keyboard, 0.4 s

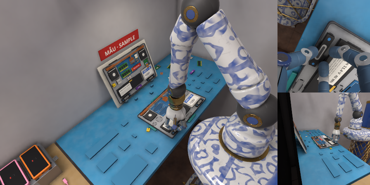R 95 743 549, 0 100 0, -74 0 68, 21, tips 0 -19 147, 16 9 146, -16 9 146. Base. Camera 775, -8 67 74, 99 12 0

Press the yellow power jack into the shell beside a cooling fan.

> a4 r11 e3 x11 thumb 0 4 -1 index -5 -3 -1 middle 4 -3 -2
